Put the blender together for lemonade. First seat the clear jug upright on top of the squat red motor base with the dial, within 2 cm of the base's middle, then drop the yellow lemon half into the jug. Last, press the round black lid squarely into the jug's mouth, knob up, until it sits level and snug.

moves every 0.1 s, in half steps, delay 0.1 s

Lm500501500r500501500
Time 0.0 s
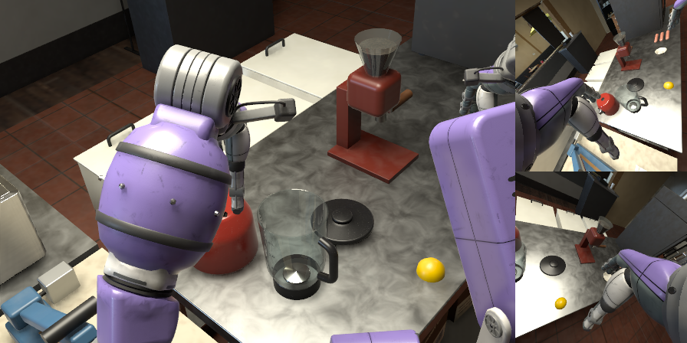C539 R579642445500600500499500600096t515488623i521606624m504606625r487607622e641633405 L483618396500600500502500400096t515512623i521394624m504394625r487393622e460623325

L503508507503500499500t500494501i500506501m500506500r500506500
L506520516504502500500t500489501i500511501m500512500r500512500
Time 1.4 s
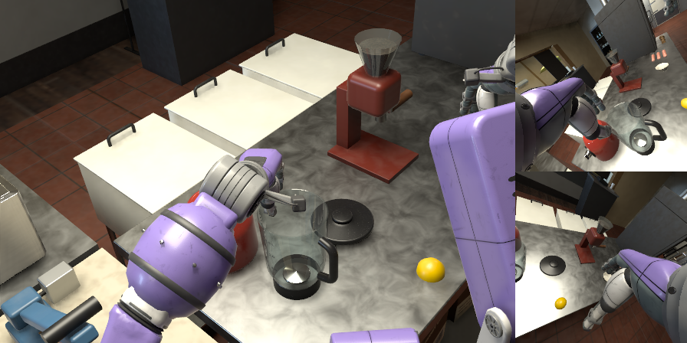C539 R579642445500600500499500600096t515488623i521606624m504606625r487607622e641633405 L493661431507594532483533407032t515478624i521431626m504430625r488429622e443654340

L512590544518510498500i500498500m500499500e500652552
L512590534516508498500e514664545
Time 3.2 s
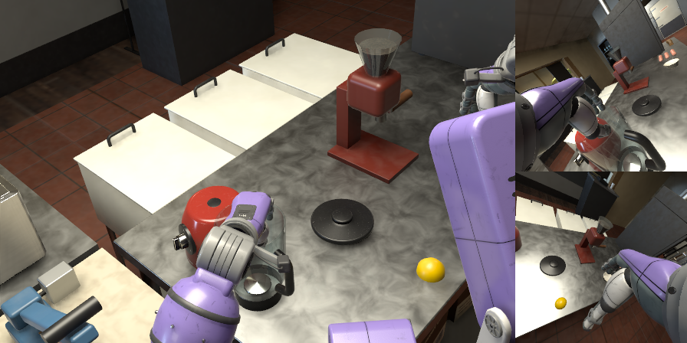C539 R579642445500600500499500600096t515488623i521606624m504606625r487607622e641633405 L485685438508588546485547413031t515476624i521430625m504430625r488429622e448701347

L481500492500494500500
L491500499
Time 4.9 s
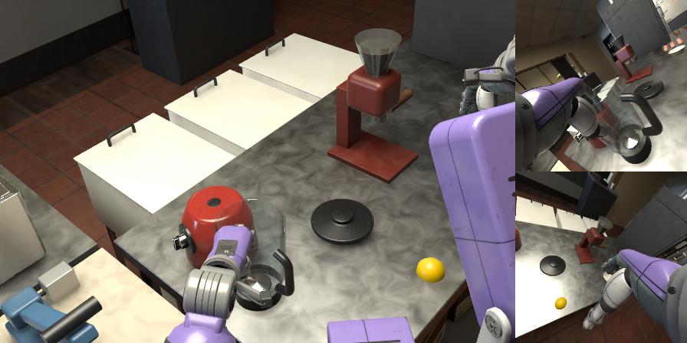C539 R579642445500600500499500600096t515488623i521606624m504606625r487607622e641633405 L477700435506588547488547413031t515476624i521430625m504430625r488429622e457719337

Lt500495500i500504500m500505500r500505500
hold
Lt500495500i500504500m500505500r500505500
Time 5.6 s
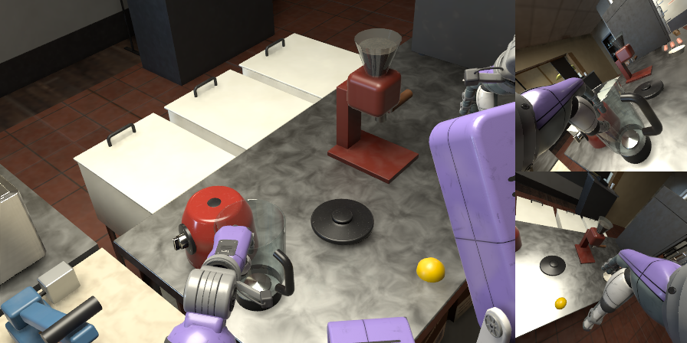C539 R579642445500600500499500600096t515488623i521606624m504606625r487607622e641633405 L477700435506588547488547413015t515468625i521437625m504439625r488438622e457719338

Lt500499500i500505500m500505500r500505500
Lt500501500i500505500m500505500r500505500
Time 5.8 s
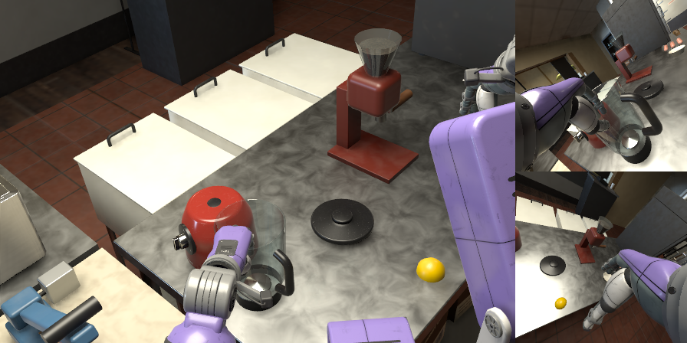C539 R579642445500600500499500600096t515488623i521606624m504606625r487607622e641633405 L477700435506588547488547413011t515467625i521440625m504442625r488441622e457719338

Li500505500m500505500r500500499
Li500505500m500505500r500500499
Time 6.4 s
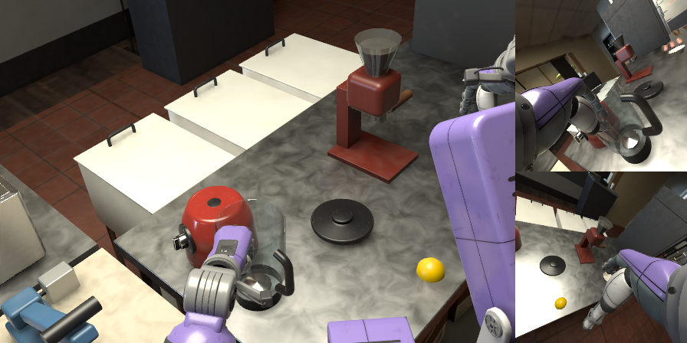C539 R579642445500600500499500600096t515488623i521606624m504606625r487607622e641633405 L477700435506588547488547413003t515467625i521448625m504448625r487441622e457719338

Lm501506496
L500490500t503476490i499510495m501507496r501505498
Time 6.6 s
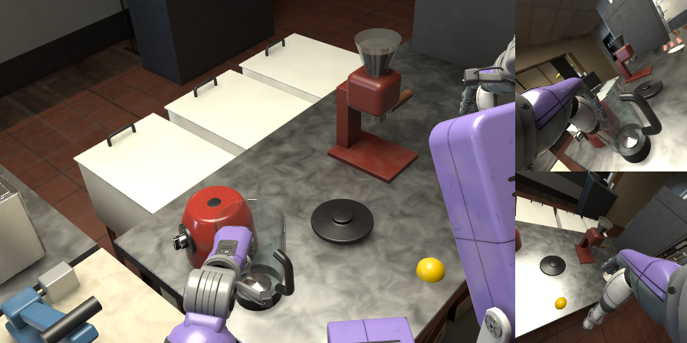C539 R579642445500600500499500600096t515488623i521606624m504606625r487607622e641633405 L477701435506588546488547412000t515464624i521449624m504448624r488442622e457719338

L500474500t503473488i499512494m501508496r500506498
L500448500502502501500t503470486i499514493m500509496
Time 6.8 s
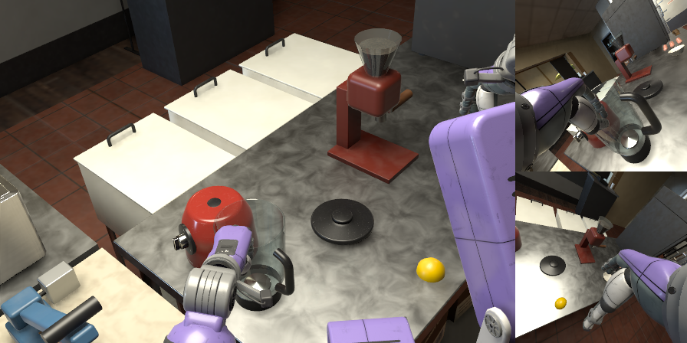C539 R579642445500600500499500600096t515488623i521606624m504606625r487607622e641633405 L477700435506588546488547412000t515464624i520449624m505449624r488442621e457718338

L500420500503504499500t504469485i500515493
L499396497503506499500m500507496
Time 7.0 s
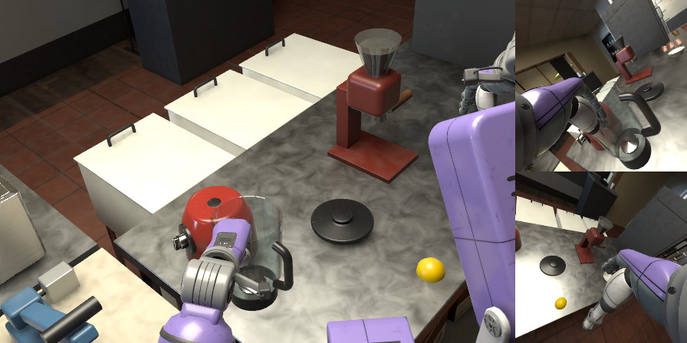C539 R579642445500600500499500600096t515488623i521606624m504606625r487607622e641633405 L477695435506589546487546412000t515464624i517449624m504450624r487444621e455715340

L499386497504506498500i502516493
L498388499506506499500
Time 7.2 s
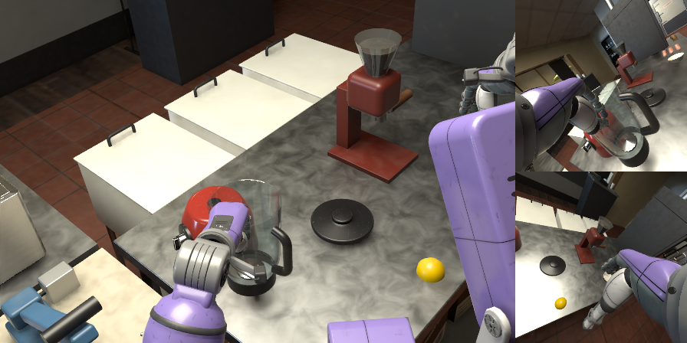C539 R579642445500600500499500600096t515488623i521606624m504606625r487607622e641633405 L477684435508589545485546413000t516464624i521449624m504450624r487445621e450708343

L499390502504506500500
L491394511503506499500
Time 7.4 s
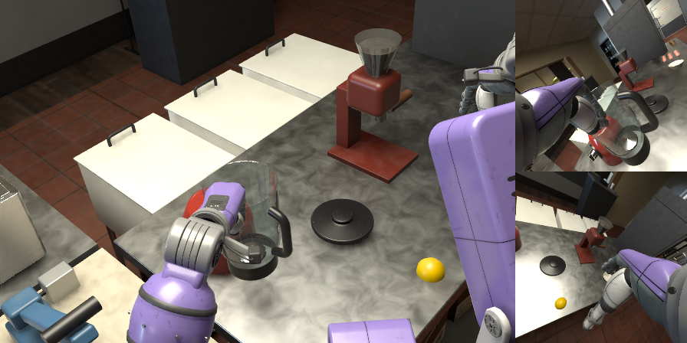C539 R579642445500600500499500600096t515488623i521606624m504606625r487607622e641633405 L477673435509588546483547413000t516464624i517449624m504450624r487445621e446698346

L481400526503506499500
L466418545506508499500t503469485i503516492r501503499
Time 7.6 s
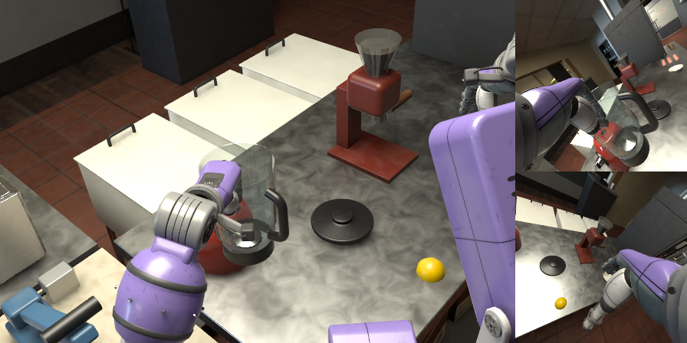C539 R579642445500600500499500600096t515488623i521606624m504606625r487607622e641633405 L475660438510589545481546413000t516464624i517449624m504450624r487445621e442680347

L453444565506508499500
L441470581506506499500
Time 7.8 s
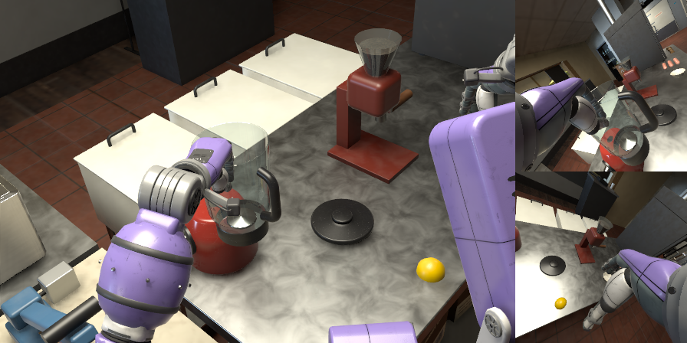C539 R579642445500600500499500600096t515488623i521606624m504606625r487607622e641633405 L471654444512589545478546414000t516464624i518449624m504450624r488445621e441667345

L435488586506504499500
L437502583506504499500
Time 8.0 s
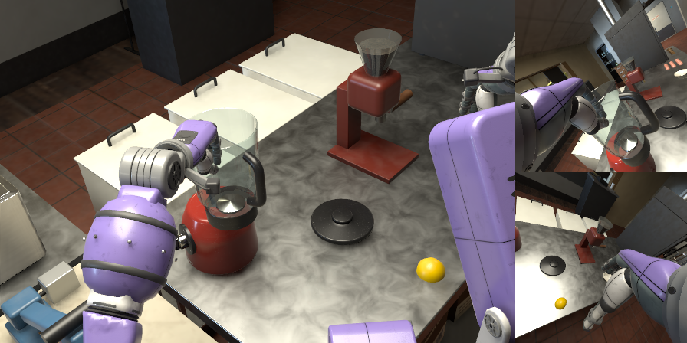C539 R579642445500600500499500600096t515488623i521606624m504606625r487607622e641633405 L466653451512588545477547415000t516464624i518449624m504450624r488445621e442660345

L442508579506504499500
L452510567
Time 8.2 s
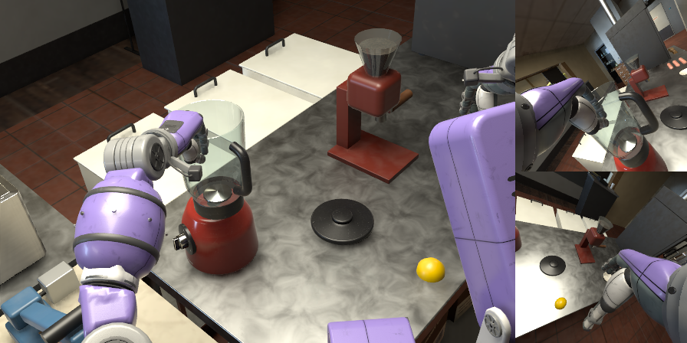C539 R579642445500600500499500600096t515488623i521606624m504606625r487607622e641633405 L460653459513588545475547415000t516464624i518449624m504450624r488445621e444650347

L466510545504502500500
L480508523
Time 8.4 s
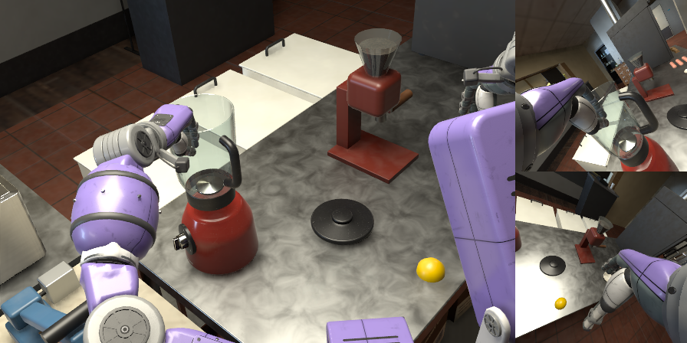C539 R579642446500600500499500600096t515488623i521606624m504606625r487607622e641633405 L455655467514588545474547416000t516464624i518449624m504450624r488446621e447645355

L492504509t502469485
L496500502
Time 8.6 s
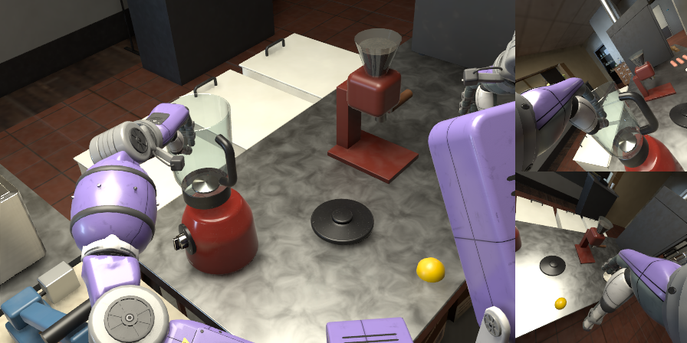C539 R579642446500600500499500600096t515488623i521606624m504606625r487607622e641633405 L454656468514588545474547416000t516464624i518449624m504450624r488446621e447645356

L498496499504500498500
hold
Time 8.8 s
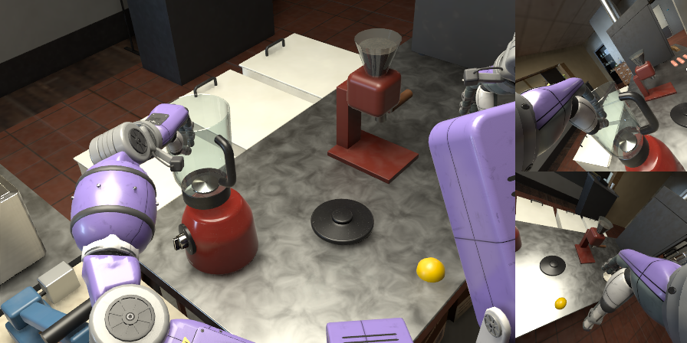C539 R579642445500600500499500600096t515488623i521606624m504606625r487607622e641633405 L454656468514588545474547416000t516464624i518449624m504450624r488446621e447645356

hold
L501496498
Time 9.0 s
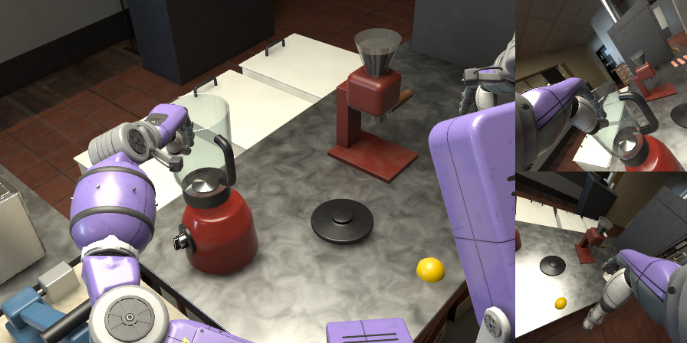C539 R579642446500600500499500600096t515488623i521606624m504606625r487607622e641633405 L454656468514588546474548416000t515464624i518449624m504450624r488445621e447645356

hold
L504502498
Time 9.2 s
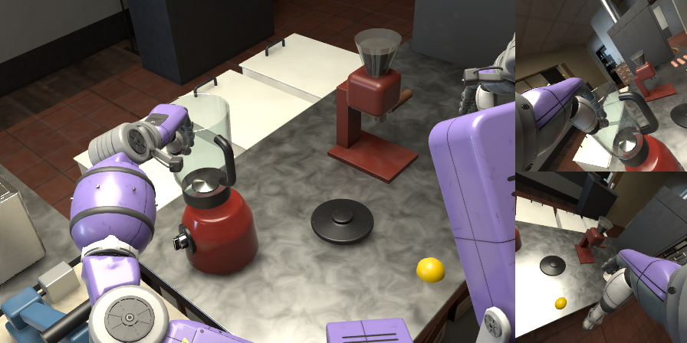C539 R579642445500600500499500600096t515488623i521606624m504606625r487607622e641633405 L454656468514588546474548416000t515464624i518449624m504450624r488445621e447645356

L507512497504500498500
L508522498
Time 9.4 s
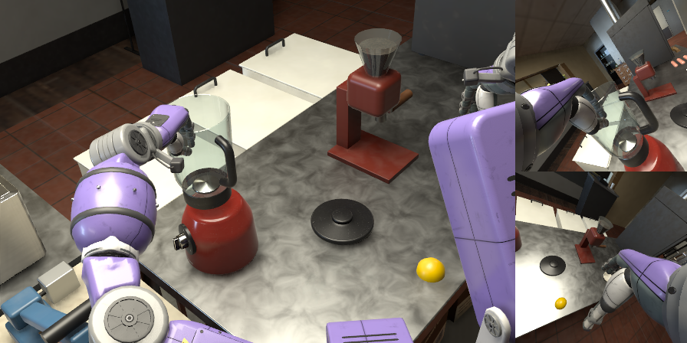C539 R579642446500600500499500600096t515488623i521606624m504606625r487607622e641633405 L454657468514588546474548416000t515464624i518449624m504450624r488445621e447645356

L508526498504500498500
L507524497504500498500
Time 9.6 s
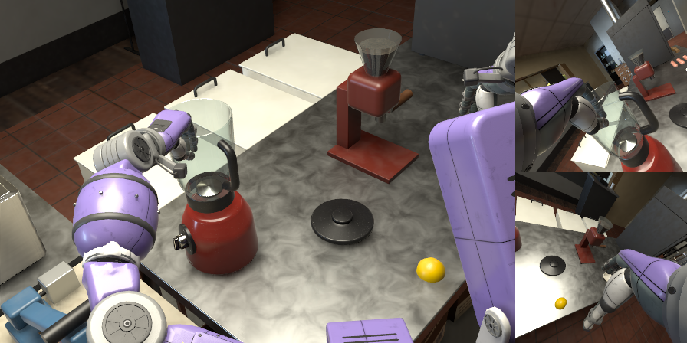C539 R579642445500600500499500600096t515488623i521606624m504606625r487607622e641633405 L455660468515587546475548416000t515464624i518449624m504450624r488445621e446647355

L504520498t501469485m501506497r500504498
L501512498
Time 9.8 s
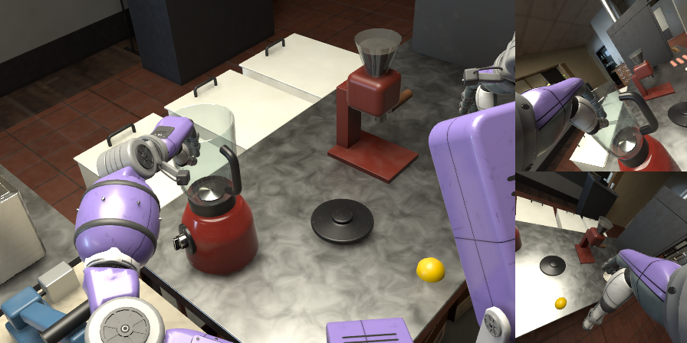C539 R579642446500600500499500600096t515488623i521606624m504606625r487607622e641633405 L455663468515587546475549416000t515464624i518449624m504450624r488445621e446649355

hold
hold
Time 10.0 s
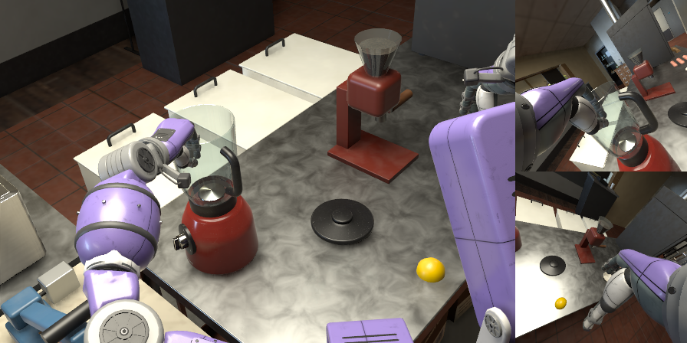C539 R579642445500600500499500600096t515488623i521606624m504606625r487607622e641633405 L456663468515587547475549417000t515463623i518449624m505450624r488446621e445650354

hold
L499508502498500499500t500477490i501514494m500505497r500503499
Lt500492497i501504498m500502499r500501500
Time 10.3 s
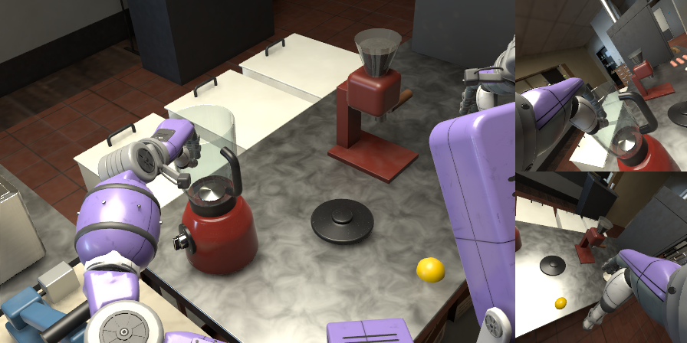C539 R579642445500600500499500600096t515488623i521606624m504606625r487607622e641633405 L456663468515587547475549417000t515463623i518448624m505450624r488445621e445650354

L500506500500500500500t500501500i501500500m500499500r500499500
Lt501501500i501499500m500499500r500499500
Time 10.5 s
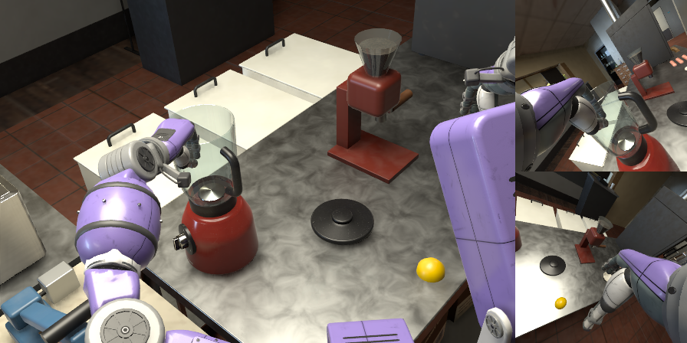C539 R579642445500600500499500600096t515488623i521606624m504606625r487607622e641633405 L456664468515587546475549416000t515464623i517448624m505449624r487445621e446649354

Lt500502500i500499500m500498500r500498500
Lt500502500i500498500m500498500r500498500
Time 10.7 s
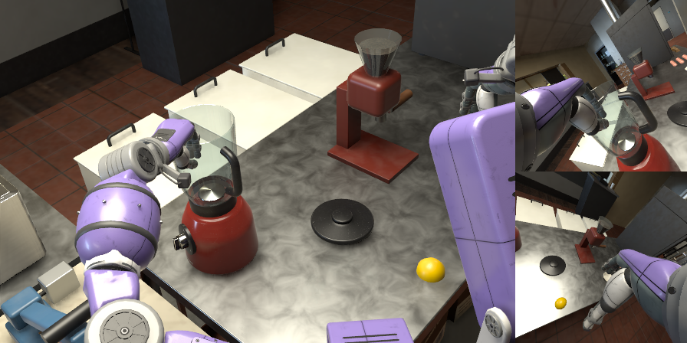C539 R579642445500600500499500600096t515488623i521606624m504606625r487607622e641633405 L456664468515587546475549416003t515465623i518446624m505448625r487444621e445650354

Lt500504500i500496500m500497500r500496500
hold
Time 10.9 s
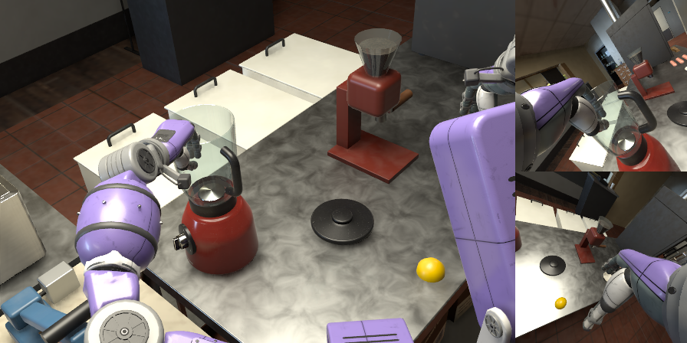C539 R579642445500600500499500600096t515488623i521606624m504606625r487607622e641633405 L456664468515587546475549416006t515466623i518445624m505446625r487442621e445650354

Lt500501500i501496500m500494500
L500500500t500499501i501497501r500498500
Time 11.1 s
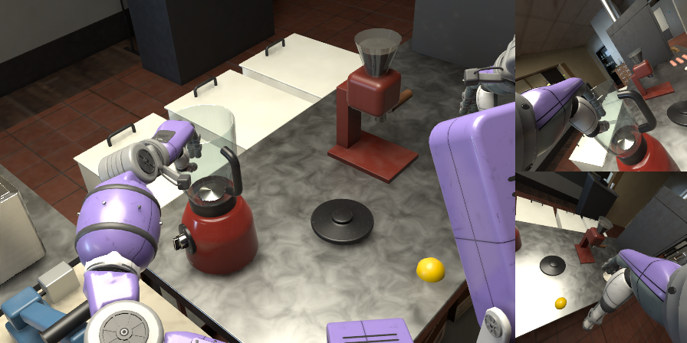C539 R579642445500600500499500600096t515488623i521606624m504606625r487607622e641633405 L456664468516587546475549416010t515469623i518443624m505444625r487440621e445650354

Lt500499501i501497501m500496501
Li502498501m499498501
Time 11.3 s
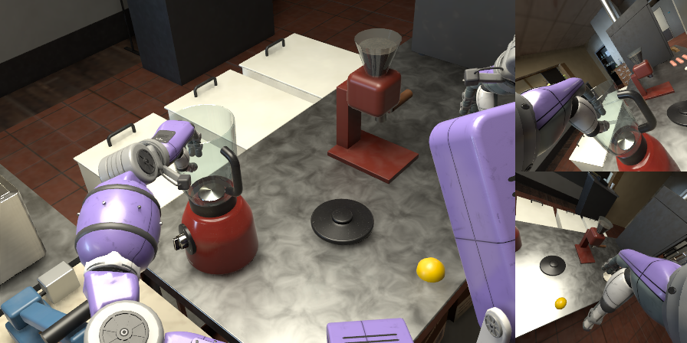C539 R579642445500600500499500600096t515488623i521606624m504606625r487607622e641633405 L456664468516587546475549417012t515468624i519440625m505440625r487439621e445650354

hold
hold
L500482500498502499500t500505500i501494500m500494500r500495500
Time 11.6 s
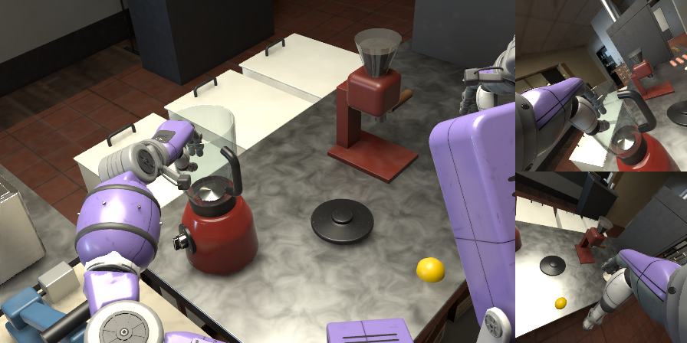C539 R579642445500600500499500600096t515488623i521606624m504606625r487607622e641633405 L456664468516587547475549417013t515468624i521439625m504439625r487438621e445650354

L500460500496502500500t500511500i500489500m500489500r500489500
L502434501493504500500t500515500i500485500m500486500r500486500
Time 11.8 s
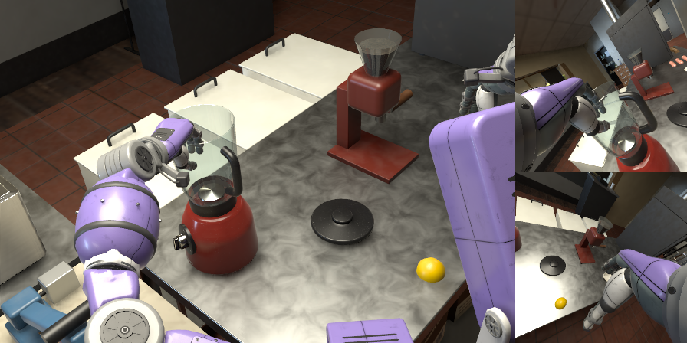C539 R579642445500600500499500600096t515488623i521606624m504606625r487607622e641633405 L455662468516587546475549416019t515470624i521436625m504436625r487435621e446649355

L511418502491506499500t500517500i500483500m500485500r500485501
L543430499489508498500t500518500i500483500m500483500r500483500
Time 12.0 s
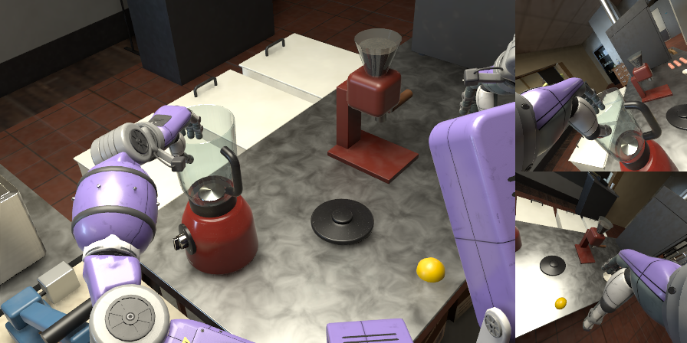C539 R579642445500600500499500600096t515488623i521606624m504606625r487607622e641633405 L456655468517589543473546415039t515480625i521426625m504426625r487426621e447645357

L579452496489508498500t500515500i500486500m500485500r500485500
L600480493489506498500
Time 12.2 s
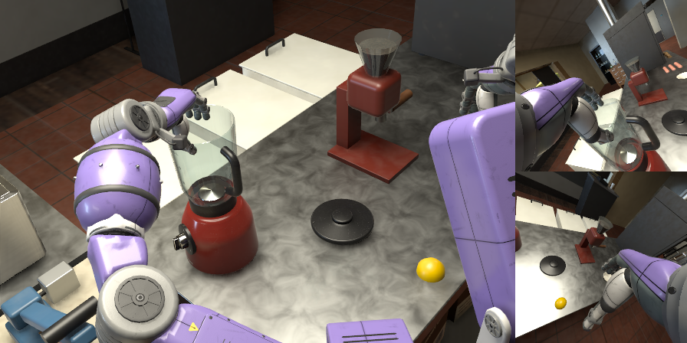C539 R579642445500600500499500600096t515488623i521606624m504606625r487607622e641633405 L461648468519590539471543414061t515492625i521414626m504416626r487415622e450640359

L607492493489506498500
L613504492489508498500
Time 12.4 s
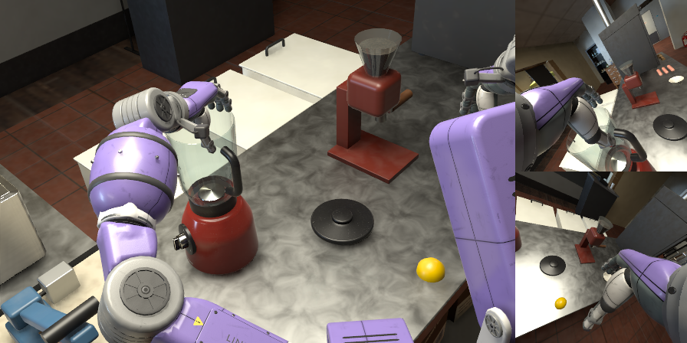C539 R579642445500600500499500600096t515488623i521606624m504606625r487607622e641633405 L472646467520591535470540413072t515497625i521409625m504410626r487409622e452636360

L610512492489508498500
L607526493489508498500
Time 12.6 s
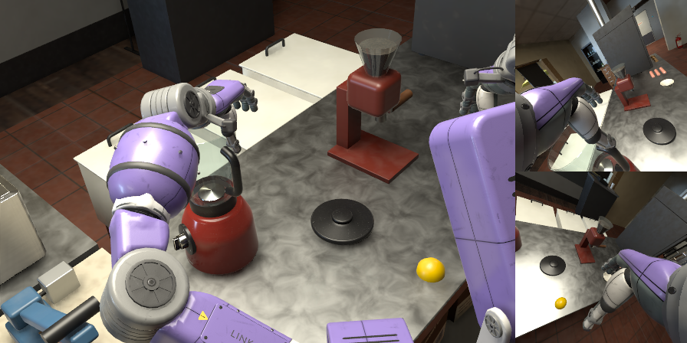C539 R579642445500600500499500600096t515488623i521606624m504606625r487607622e641633405 L486647465522593530467536413074t515498625i521409625m504409625r487409622e455631360

L601538494489506498500
L597554494489508498500e520476513
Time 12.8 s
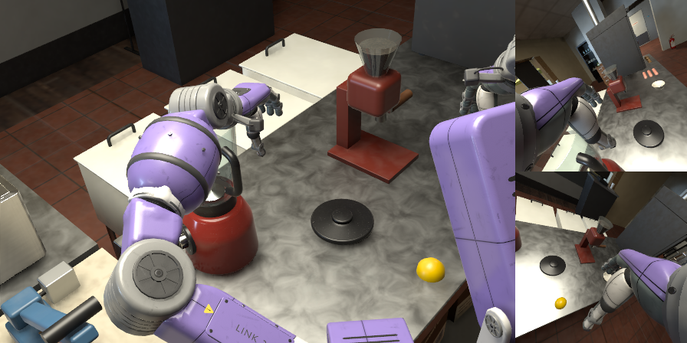C539 R579642445500600500499500600096t515488623i521606624m504606625r487607622e641633405 L497651464523594526465533412074t515498625i521409625m504409625r487408622e457629361

L588564493489508498500
L585570493489508495500
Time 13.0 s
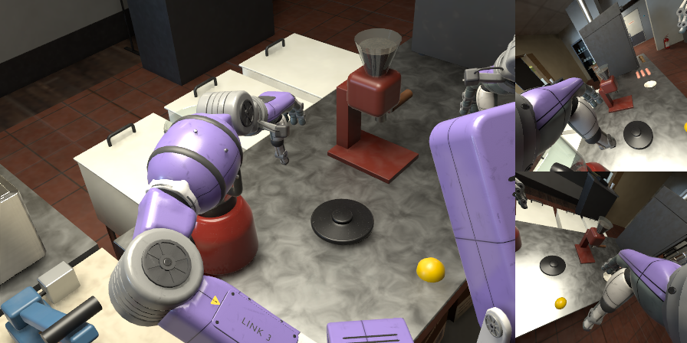C539 R579642445500600500499500600096t515488623i521606624m504606625r487607622e641633405 L506657464524595522463530412074t515498625i521409625m504409625r487408622e459626363

L584574495489506495500
L586572496489506498500
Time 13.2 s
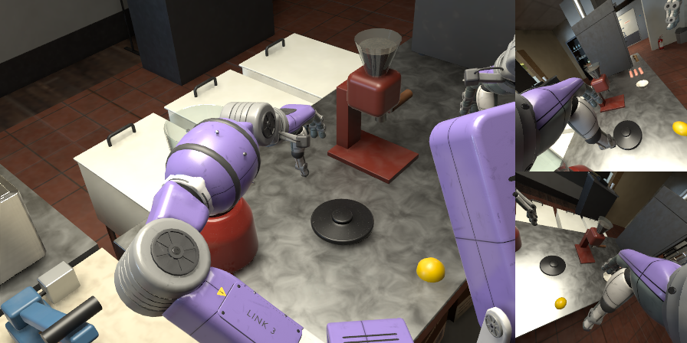C539 R579642445500600500499500600096t515488623i521606624m504606625r487607622e641633405 L513663463526595518462527412074t515498625i521409625m504409625r487408622e460626364

L584572495489508498500
L584570495491508496500e528498545
